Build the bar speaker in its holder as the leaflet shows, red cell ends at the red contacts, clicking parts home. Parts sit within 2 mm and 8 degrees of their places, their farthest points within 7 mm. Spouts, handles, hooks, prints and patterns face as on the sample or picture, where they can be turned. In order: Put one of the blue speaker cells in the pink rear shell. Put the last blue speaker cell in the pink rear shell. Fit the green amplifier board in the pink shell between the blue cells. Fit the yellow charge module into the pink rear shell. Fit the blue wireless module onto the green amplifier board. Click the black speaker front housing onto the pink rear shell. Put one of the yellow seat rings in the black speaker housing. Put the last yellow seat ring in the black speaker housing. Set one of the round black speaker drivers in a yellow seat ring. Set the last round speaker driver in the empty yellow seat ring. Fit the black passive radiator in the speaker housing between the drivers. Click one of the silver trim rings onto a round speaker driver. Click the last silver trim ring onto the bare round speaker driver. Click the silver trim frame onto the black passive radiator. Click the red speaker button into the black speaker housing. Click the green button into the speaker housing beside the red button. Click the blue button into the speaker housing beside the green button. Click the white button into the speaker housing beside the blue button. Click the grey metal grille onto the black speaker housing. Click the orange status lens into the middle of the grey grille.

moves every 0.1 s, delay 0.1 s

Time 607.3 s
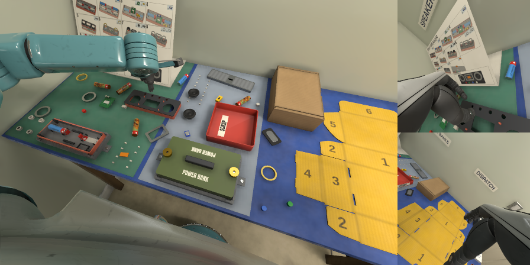C557 R625540250500600500530500595096t515488623i521606624m504606625e627550186 L458597361493599511555513417013t515474624i516435625m506456574e402543311 E518557

L550502525504482500500t500495499i500505499m500500499e570508523
L546503529504483500500t500498500i499500500m500499500e568507514
L539505533504484500500t500500501i500498500m500500501e566506507
L529507535503485500500t500502501m500500501e561505501
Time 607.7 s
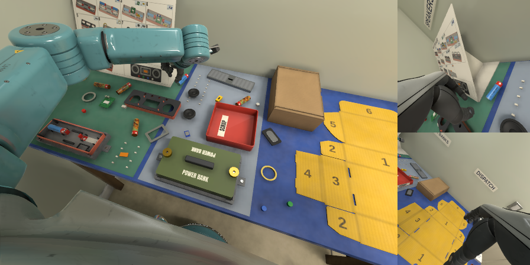C557 R625540250500600500530500595096t515488623i521606624m504606625e627550186 L477598373489598514574517435011t515472624i515436625m506456573e431547321 E518557

L521509534503487500500e555505497
L513512528503491500500e544506494
L508514520503495500500
L503514511502498499500
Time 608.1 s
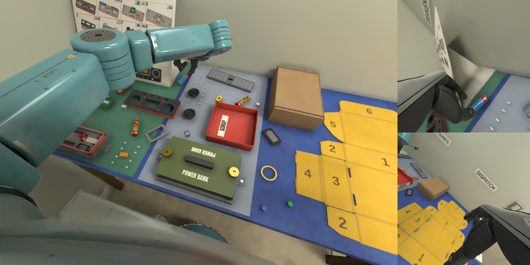C557 R625540250500600500530500595096t515488623i521606624m504606625e627550186 L485602385487598515584519449013t515473625i516433625m506456574e455549320 E518557

L500512504
L499507501500500500500
hold
hold
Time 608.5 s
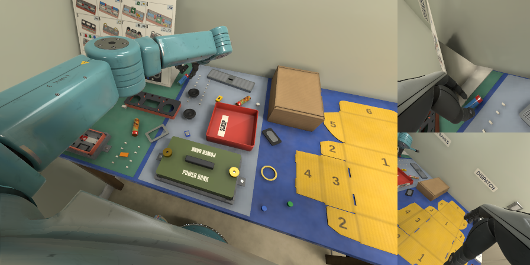C557 R625540250500600500530500595096t515488623i521606624m504606625e627550186 L486606387487598515585519451013t515474625i516433625m506456574e460551319 E518557

hold
hold
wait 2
L495504503
L490508505
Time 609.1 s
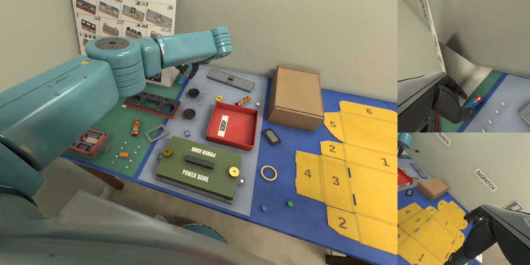C557 R625540250500600500530500595096t515488623i521606624m504606625e627550186 L486606387487598515585519451013t515474625i516433625m506456574e460551319 E518557

L489511504
L492513503
L495512502
L498510501
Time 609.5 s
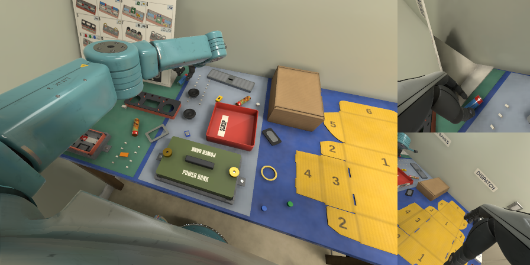C557 R625540250500600500530500595096t515488623i521606624m504606625e627550186 L482611389487598515585519451013t515474625i516433625m506456574e458553319 E518557

L500506500
L500503500
hold
hold
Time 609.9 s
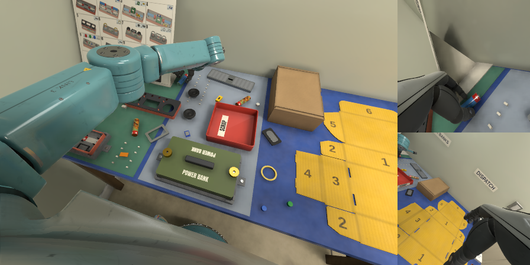C557 R625540250500600500530500595096t515488623i521606624m504606625e627550186 L482614389487598515585519451013t515474625i516433625m506456574e459555318 E518557

hold
Lt500494500i500503501
hold
Lt500494500i500504500
Lt500495500i500506500
